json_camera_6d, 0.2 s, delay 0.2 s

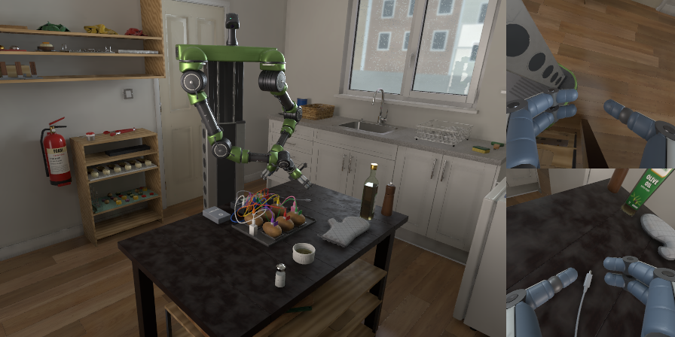R 322 113 1917, 70 72 -2, 0 -3 -100, 34, tips 0 -26 130, 12 25 131, -12 25 131. L 91 59 2286, -36 67 65, 65 -32 69, 34, tips 0 26 129, 12 -25 131, -12 -25 130. Base. Camera 1549, 2 -95 -32
{"right": {"position": [0.322, 0.113, 1.917], "rotation": [0.719, -0.695, 0.024, 0.002, -0.032, -0.999], "gripper": 0.034, "thumb": [0.000, -0.026, 0.130], "index": [0.012, 0.025, 0.131], "middle": [-0.012, 0.025, 0.131]}, "left": {"position": [0.091, 0.059, 2.286], "rotation": [-0.671, -0.670, 0.318, 0.648, -0.322, 0.690], "gripper": 0.034, "thumb": [0.000, 0.026, 0.129], "index": [0.012, -0.025, 0.131], "middle": [-0.012, -0.025, 0.130]}, "base": [0.000, 0.000, 0.000]}

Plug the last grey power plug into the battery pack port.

{"right": {"position": [0.321, 0.132, 1.925], "rotation": [0.720, -0.693, 0.025, 0.004, -0.032, -0.999], "gripper": 0.034, "thumb": [0.000, -0.025, 0.129], "index": [0.012, 0.025, 0.131], "middle": [-0.012, 0.025, 0.131]}, "left": {"position": [0.091, 0.059, 2.286], "rotation": [-0.671, -0.670, 0.317, 0.649, -0.323, 0.689], "gripper": 0.034, "thumb": [0.000, 0.025, 0.129], "index": [0.012, -0.025, 0.131], "middle": [-0.012, -0.026, 0.130]}, "base": [0.000, 0.000, 0.000]}
